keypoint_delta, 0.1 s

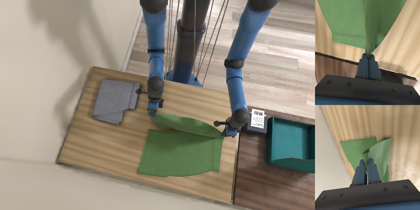R -40 1019 308, -8 94 -34, 22 34 91, 10. L 366 1128 216, -4 98 -17, 23 18 96, 6. Base. Camera 1280, -2 94 33, 100 2 0

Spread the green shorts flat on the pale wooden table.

R500500500501501504499498496 L500500500499499496501501504 B500500500
